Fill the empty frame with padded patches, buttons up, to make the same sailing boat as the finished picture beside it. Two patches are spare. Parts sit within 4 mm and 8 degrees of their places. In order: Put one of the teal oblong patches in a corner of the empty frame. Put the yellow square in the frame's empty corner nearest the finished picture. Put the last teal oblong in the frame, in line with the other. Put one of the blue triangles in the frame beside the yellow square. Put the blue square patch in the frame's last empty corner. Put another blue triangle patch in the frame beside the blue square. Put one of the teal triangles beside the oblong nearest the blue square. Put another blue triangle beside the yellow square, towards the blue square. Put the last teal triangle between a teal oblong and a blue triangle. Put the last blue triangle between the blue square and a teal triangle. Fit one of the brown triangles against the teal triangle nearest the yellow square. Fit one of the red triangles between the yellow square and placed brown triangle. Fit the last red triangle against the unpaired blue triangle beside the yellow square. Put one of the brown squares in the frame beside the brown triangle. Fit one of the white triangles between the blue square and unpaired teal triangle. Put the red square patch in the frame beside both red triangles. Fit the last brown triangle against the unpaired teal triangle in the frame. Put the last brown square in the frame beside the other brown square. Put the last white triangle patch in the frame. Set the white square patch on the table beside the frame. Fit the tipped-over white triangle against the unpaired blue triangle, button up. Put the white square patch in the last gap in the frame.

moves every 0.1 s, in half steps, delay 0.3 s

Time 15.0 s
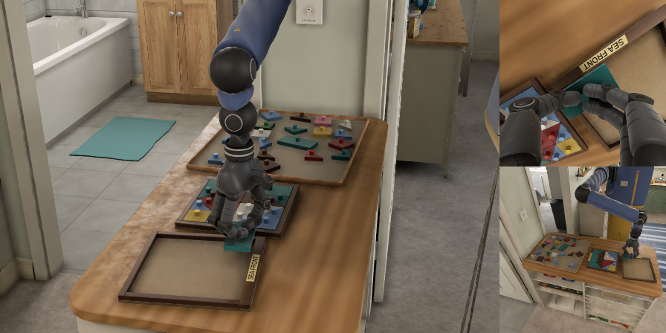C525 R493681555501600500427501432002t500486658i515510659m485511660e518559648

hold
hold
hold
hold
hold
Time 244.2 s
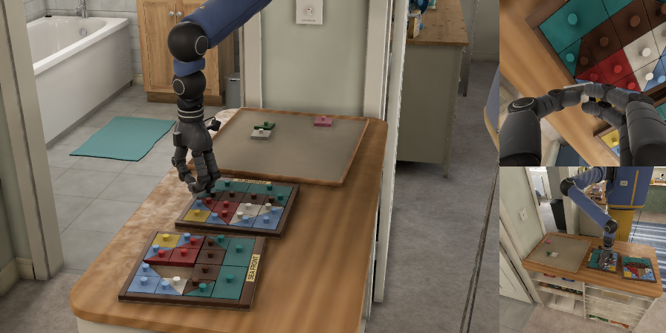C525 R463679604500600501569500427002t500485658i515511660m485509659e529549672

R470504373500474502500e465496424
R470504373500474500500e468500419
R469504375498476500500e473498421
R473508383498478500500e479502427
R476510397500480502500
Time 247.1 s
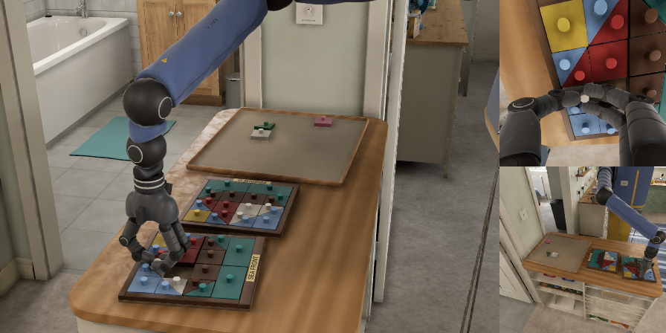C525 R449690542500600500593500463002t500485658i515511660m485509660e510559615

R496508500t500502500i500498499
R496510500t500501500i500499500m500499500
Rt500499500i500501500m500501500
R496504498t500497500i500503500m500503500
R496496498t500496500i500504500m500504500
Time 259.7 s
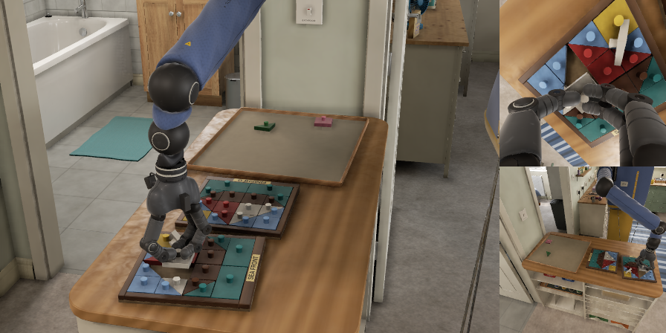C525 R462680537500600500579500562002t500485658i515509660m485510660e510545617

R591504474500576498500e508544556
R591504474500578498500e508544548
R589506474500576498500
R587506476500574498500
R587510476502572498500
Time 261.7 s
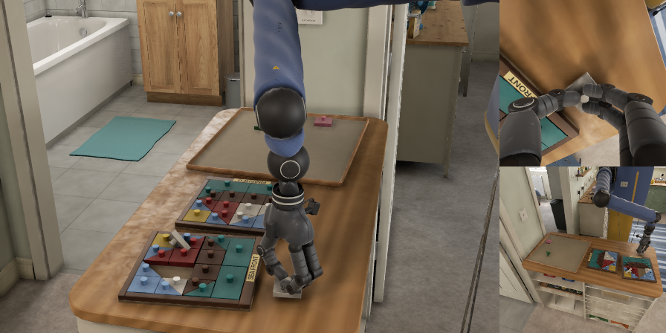C525 R516690523500600500565500424002t500485658i515509660m485510660e511565619

R498506500
hold
hold
hold
R498508498t500500499i500501500m500501500
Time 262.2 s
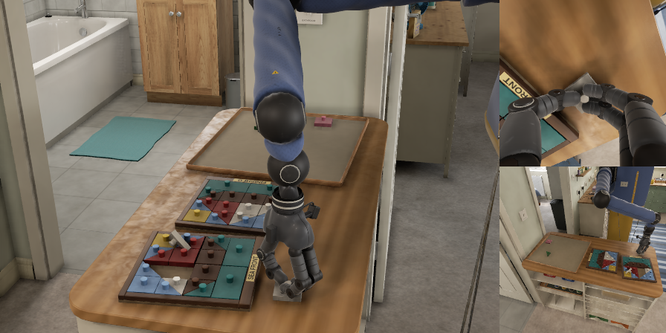C525 R516691523500600500565500424001t500485658i515509660m485510660e511565619

R498510498t500493500i500509500m500509500
Rt500487501i500511500m500512500
Rt500486502i500518501m500517501
R496496500t500487503i500516501m500516501
R496480500t500489503i500515501m500514501
R496462500500502500500t500495501i500506501m500505501
R492452502500506500500t500501499i500500501m500499500e501438528
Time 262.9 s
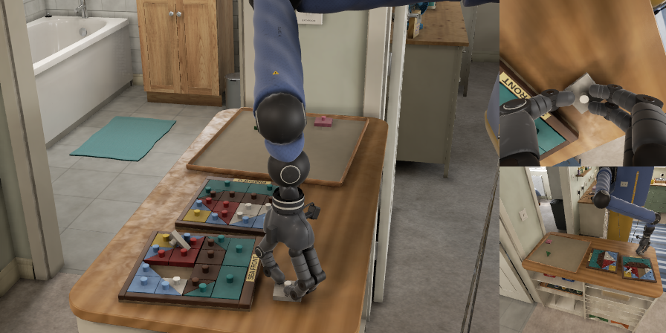C525 R516691523500600500565500424031t500472659i515525659m485525659e511565619

R475454515502516498500i500497500
R455462528502532496500t500503499m500498500
R428476545502552496500e509460564
R405486562504570498500
R393494571504582498500
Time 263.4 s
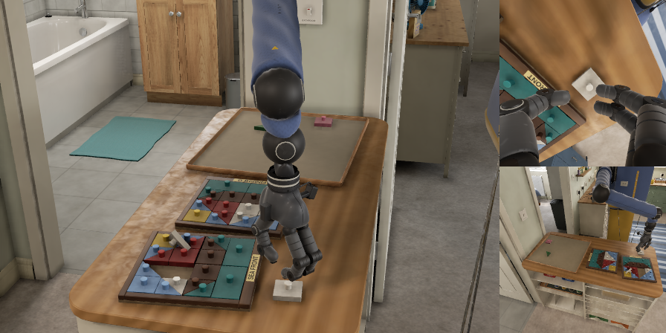C525 R511679527501600501554500416037t500469659i515529660m485529660e511555623

R385502577504588498500
R380504581506588498500
R382504579508588498500
R393504571508582500500
R403504562508572502500e504424508
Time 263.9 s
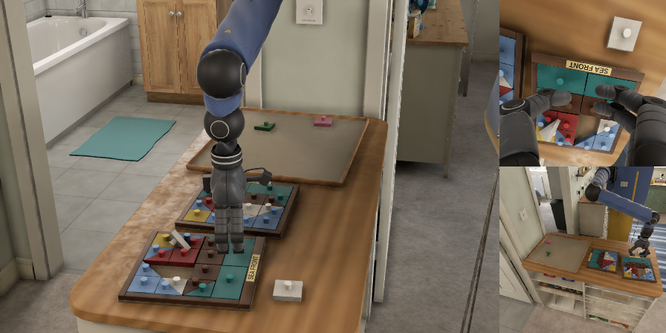C525 R483676547505600503481504402036t500470659i515529660m485529660e514555635

R424504549508554502500e500422502
R444498534506538502500e503460512
R471508519502524500500e507482522
R482502509502510502500e507472524
R496510504
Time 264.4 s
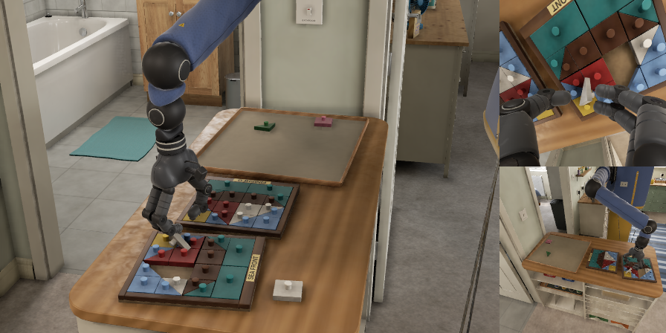C525 R461677563508600506428509431036t500470659i515529660m485529660e513547633

R492500500500500502500
R496506498500500500500
hold
hold
R498504498
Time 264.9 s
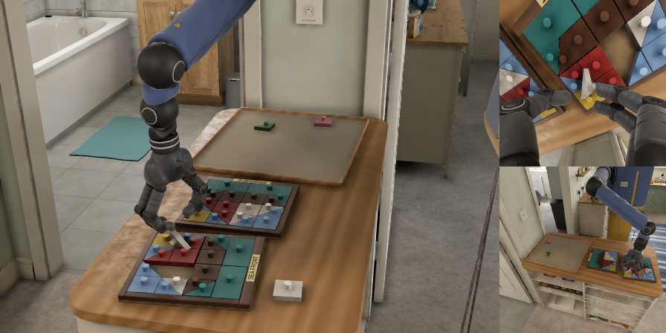C525 R459676564507600506425509435036t500470659i515529660m485529660e513545632

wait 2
R498514498
R498524496
R498532496e503508522
R496536498e503510524
R498536498e505510522
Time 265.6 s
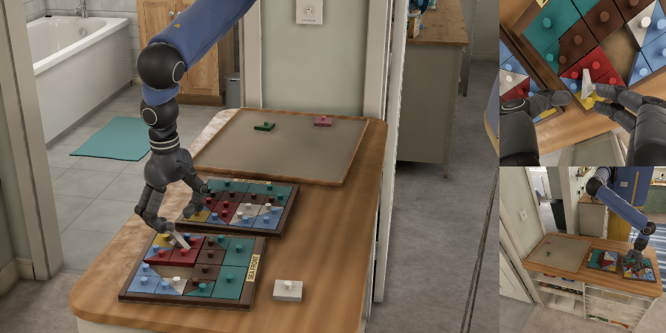C525 R459678564507600506425509435036t500470659i515529660m485529660e513546631

R500532498
R496518498
R496514500
hold
R498506498
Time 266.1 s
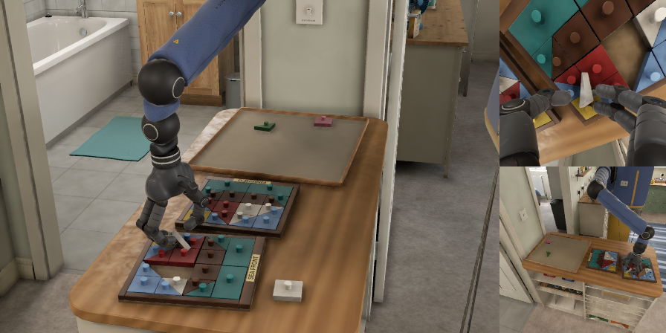C525 R459685564507600506425509435036t500470659i515529660m485529660e512550630

hold
hold
Rt500503500i500496500m500496500
R498504502t500504500i500495500m500495500
Ri500495500m500495500
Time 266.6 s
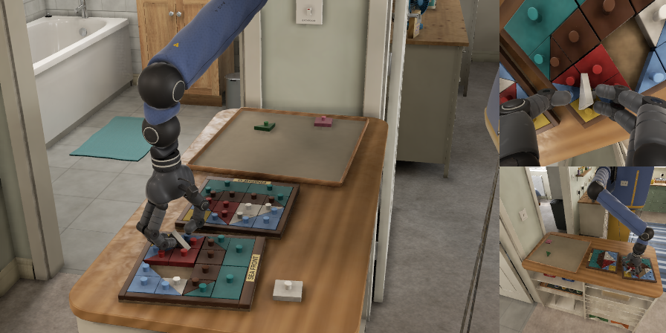C525 R459686564507600506425509435036t500470659i515529660m485529660e512551629

R498504500t500503500i500495500m500495500
R498504500t500503500i500495500m500495500
R500504500t500503500i500495500m500495500
Rt500503500i500495500m500495500
R498504500t500504500i500495500m500495500
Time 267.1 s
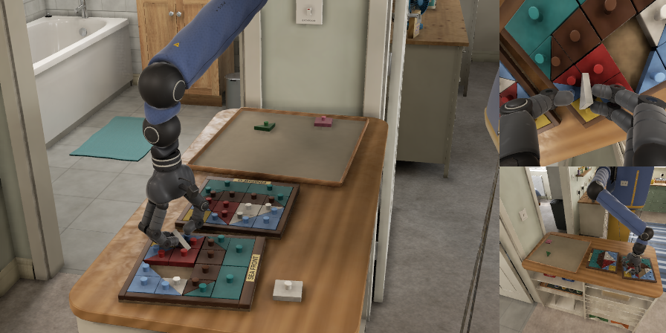C525 R459686564507600506425509435024t500475659i515521660m485522660e512551630

R498504500t500504500i500495500m500495500
R500506500t500504500i500495500m500495500
R498506498t500504500i500495500m500495500
R494504496t500505500i500495500m500495500
R494504496t500501499i500500499m500500499
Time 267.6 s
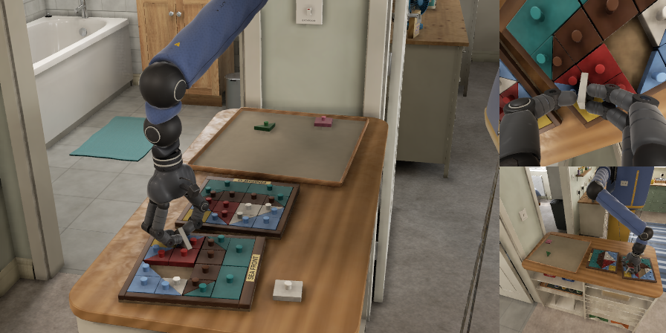C525 R460686565507600506425509435011t500480659i515514660m485514660e512551631

R494506496t500501498i500499498m500499498
hold
Rt500503499i500497499m500497499
hold
hold
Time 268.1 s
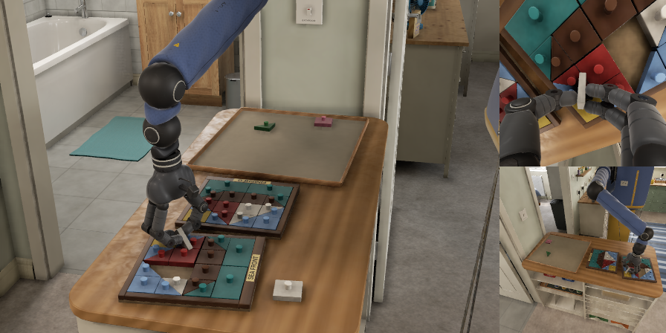C525 R459686564507600506425509435009t500481658i515513660m485513660e512551630

hold
R496498498
R496490498
R498482500
R498478498
R502478496
R508482494
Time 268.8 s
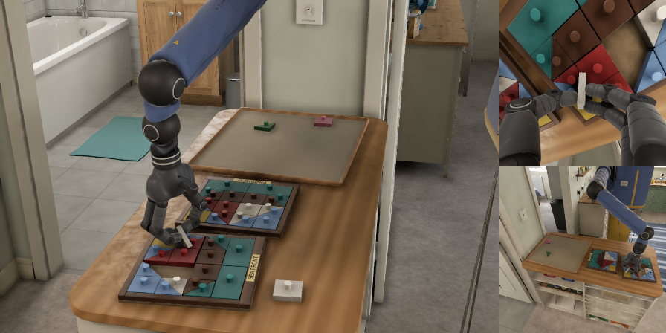C525 R459684564507600506425509435008t500482659i515513660m485513660e512549631

R524488493500500500500
R540494492e514482555
R563500487498500502500e517488563
R579504481e517492563
R589504480498500502500e519498565
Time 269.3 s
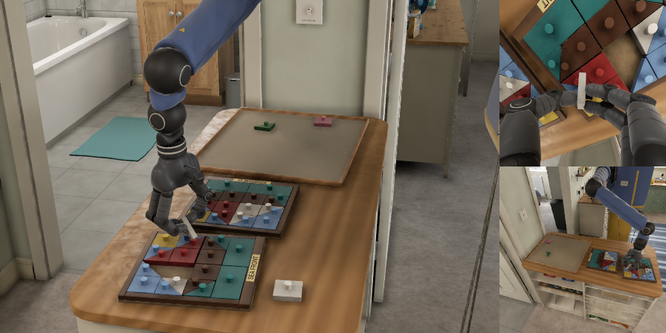C525 R465678563506600506425508435008t500482659i515513660m485513660e513545634

R593506478496500502500e519496561
R595506478
R593504480498500500500
R595508480498500500500
R593508480498500502500
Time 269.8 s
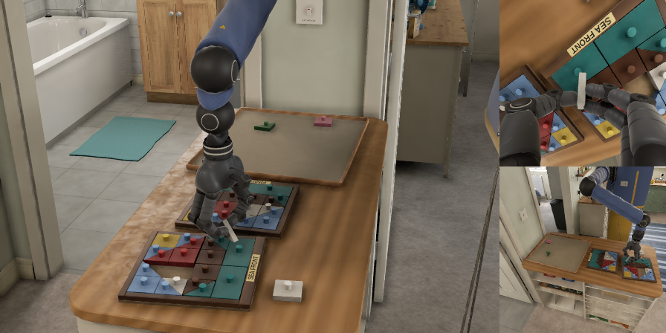C525 R489678558503600503425504434008t500482659i515513660m485513660e516545643

R585512482498500502500
R573518483498500500500e509506526
R557524486498500498500e507508524
R538528490e507512522
R522532495
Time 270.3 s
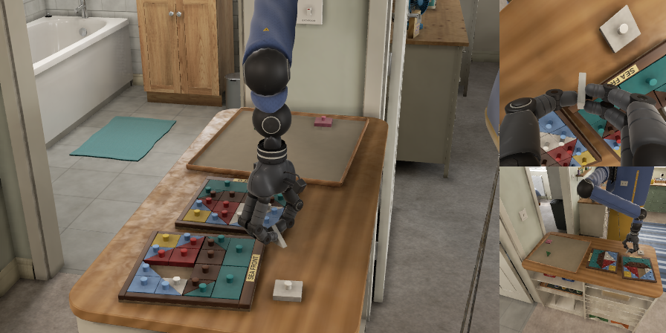C525 R514680553500600501425501434008t500482659i515513660m485513660e517549646

R508530496500500500500
R500522498
R498514498
hold
hold
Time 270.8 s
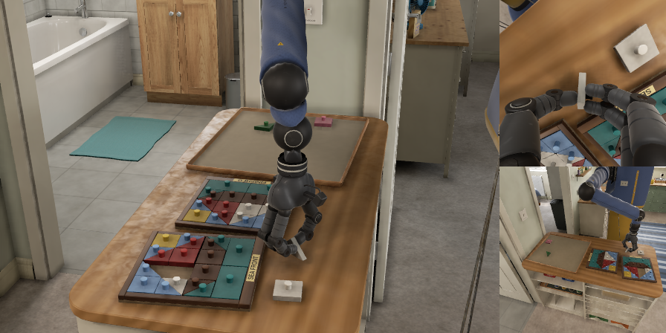C525 R520687552500600500425500434008t500482659i515513660m485513660e516554645

hold
R498504498
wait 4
R498510498
R498516498
R496518500
R496516500
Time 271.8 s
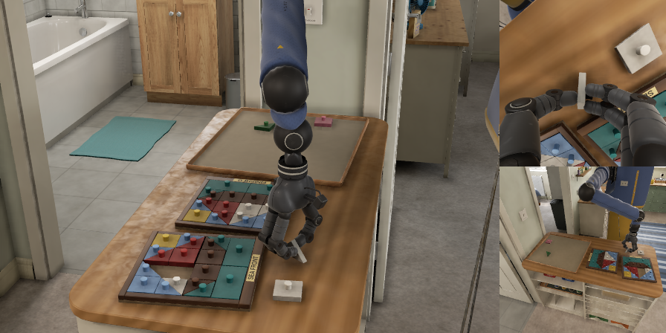C525 R520688551500600500425500434008t500482659i515513660m485513660e516555645

R496514498
R496510498
hold
R498506500
hold
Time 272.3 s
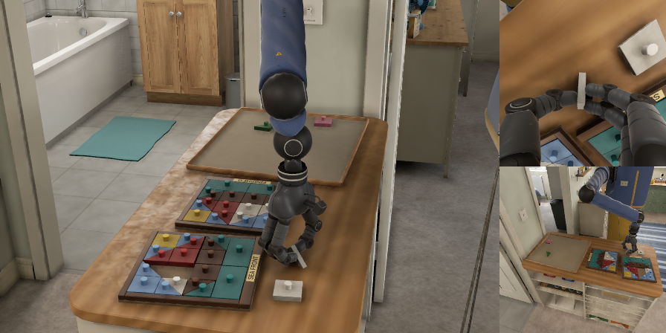C525 R520691551500600500425501434008t500482658i515513660m485513660e516557644

hold
R500506500t500501500
R502506502i500499500m500499500
R506502506t500499500i500501500m500501500
R510500508t500498500i500502500m500502500
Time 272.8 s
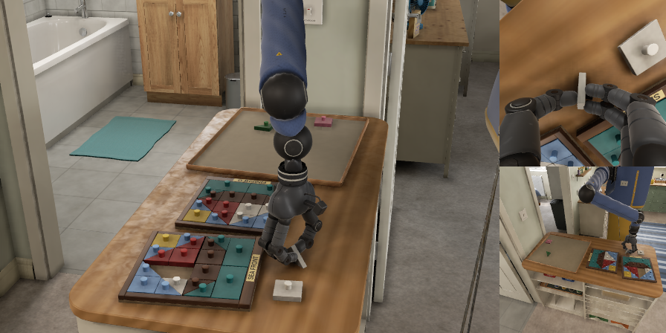C525 R520691551500600500425500434008t500482658i515513660m485513660e516557645

R512498511t500497500i500504500m500504500
R512496511t500495500i500505500m500505500
R512496511t500494500i500509500m500509500
R512498511t500496500
R512494511
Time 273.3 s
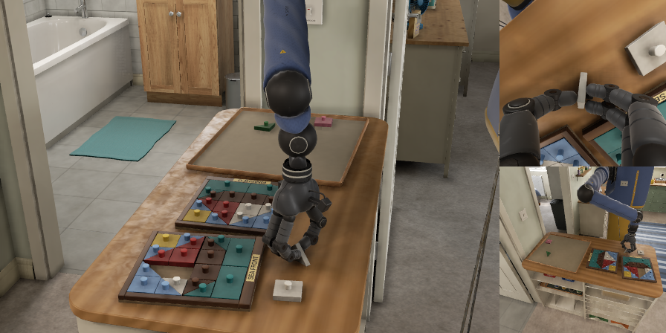C525 R523690554500600500425500434016t500478659i515516660m485517660e517557647

R510490510
R510482510i500501500e514476541
R512478509e512470539
R506482504500498500500e513476535
R500490500500492500500e511486532
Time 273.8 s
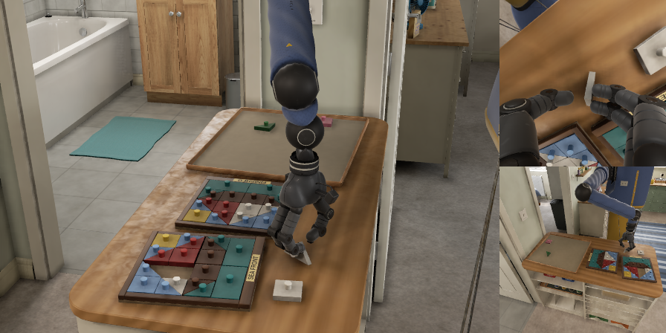C525 R527686557500600500425500434027t500474659i515524660m485524660e519554651

R494492498500478498500
R494490496500462498500
R492490494500444500500
R492492494500432500500e507470516
R492496496502424500500e505470512
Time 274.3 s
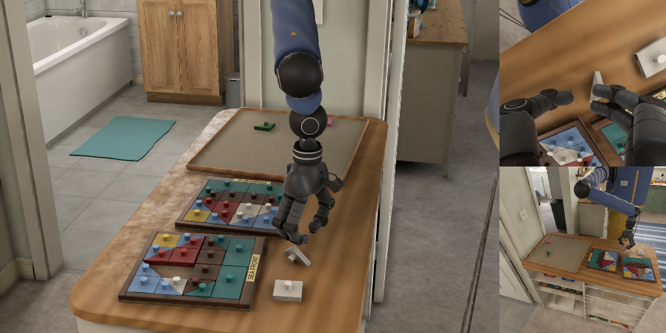C525 R528682558500600500436500423027t500474659i515524660m485524660e519549652

R490498496502420500500e505468514
R490500494500418500500e505470512
R490502494500418500500
R492504496500418500500
R492504496500420500500
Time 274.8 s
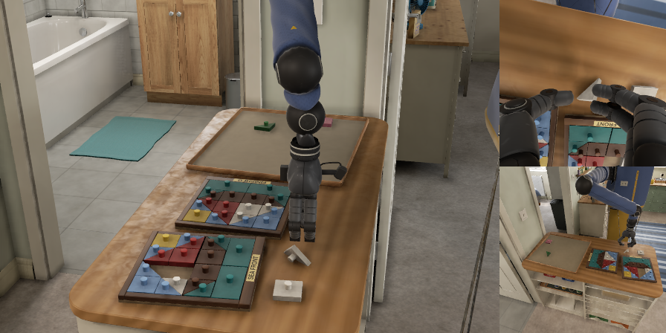C525 R526680557500600500503500400027t500474659i515524660m485524660e518542648

R490502494500420500500e506470508
R490504494500420500500
R492502494500426500500
R494502496500436500500
R494504498500450500500
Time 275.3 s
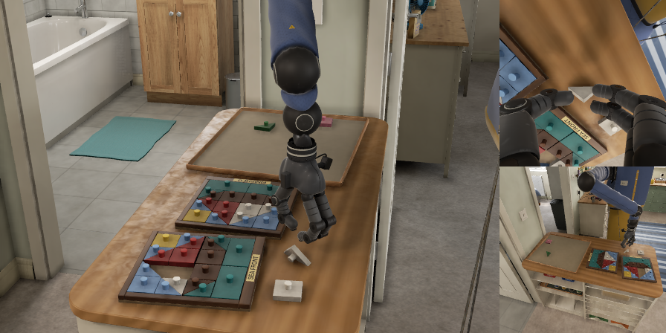C525 R524680556500600500572500430027t500474659i515524660m485524660e517537644

R494504498500464500500e507482514
R494504498500478500500
R494502498500490500500
hold
hold
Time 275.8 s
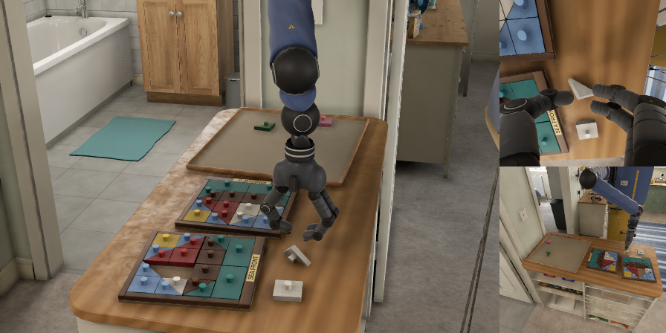C525 R524680555500600500594500467027t500474659i515524660m485524660e516533641

R498504498
hold
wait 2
R497504488
R497504476
R496508464
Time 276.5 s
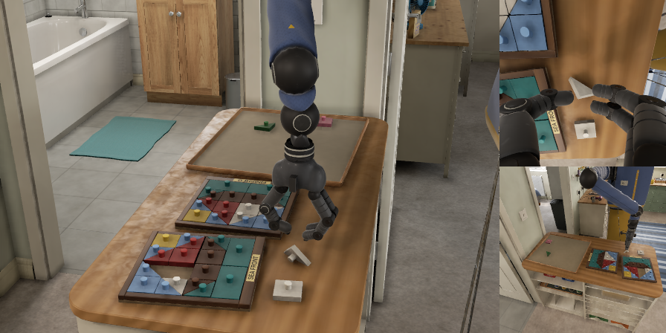C525 R523680555500600500595500467027t500474659i515524660m485524660e516533641

R494512460
R495522468
R497530480
R498534490
R498532496
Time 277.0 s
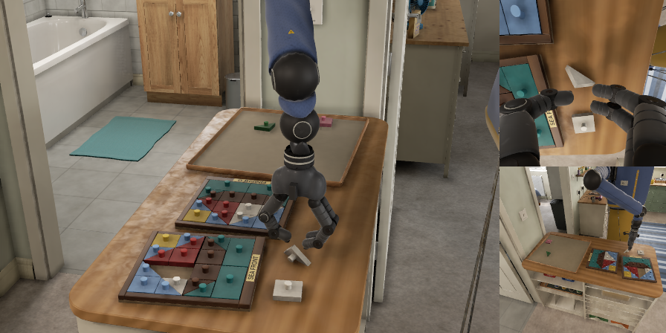C525 R523682547500600500595500467027t500474659i515524660m485524660e514536634

R496524498
R498516500
R504510504
R510506508e509492530
R512504511
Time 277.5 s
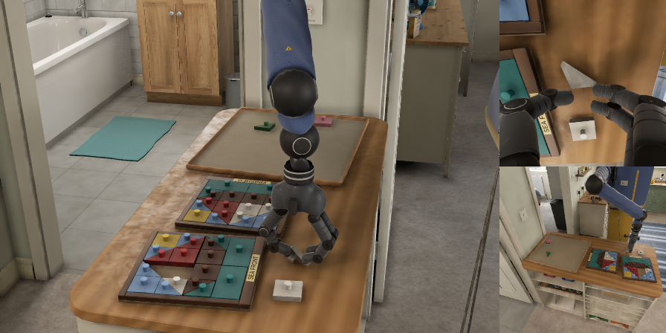C525 R523688546500600500595500467027t500474659i515524660m485524660e513542632

R513502513
R513500515
R511498513
R512496511
R512496511
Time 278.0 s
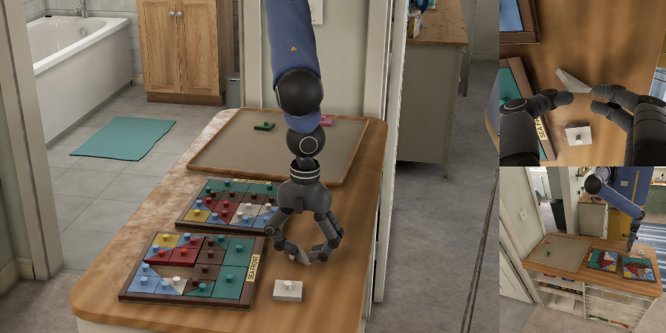C525 R527688549500600500595500467027t500474659i515524660m485524660e514541635

R511498513
R513502513
R513502513
R511502513
R510502510
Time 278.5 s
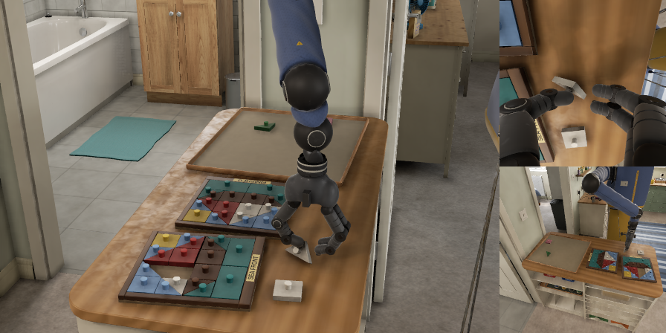C525 R531687553500600500595500468027t500474659i515524660m485524660e515540638

R510500508
R504496504
R496494502
R484490501502498500500e509478524
R472488503502496500500e511476528
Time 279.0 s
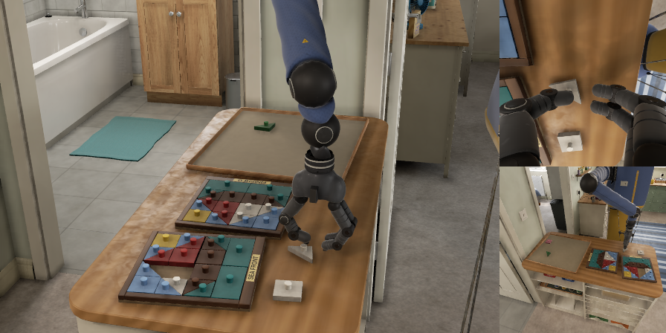C525 R534686556500600500595500467027t500474659i515524660m485524660e516540641

R466488503500496500500e513476531
R466492505500496500500
R474494503
R484498501
hold
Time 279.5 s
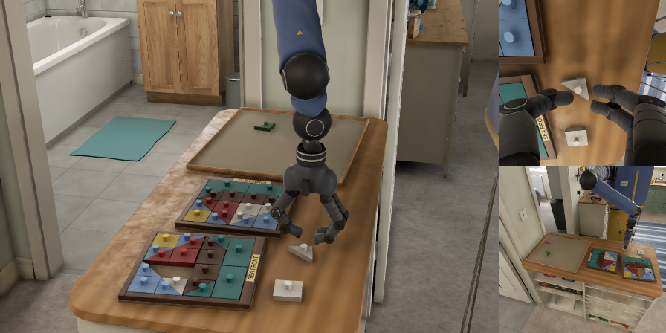C525 R528682557500600500595501470027t500474659i515524660m485524660e516535642

hold
hold
R496504498
hold
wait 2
R500510500t500506500i500495500m500495500
